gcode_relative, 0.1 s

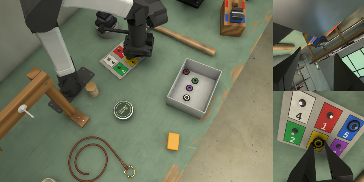R 166 -73 32, 0 2 -100, -43 90 2, 25. L 299 305 144, 76 -7 -65, 54 63 56, 75. Camera 501 -428 701, -30 33 -90, 82 57 -6

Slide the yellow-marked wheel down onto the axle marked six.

T1 G91 G1 X0.1 Y-0.1 Z-2.1 A0.0 B0.0 C0.0 S22.5
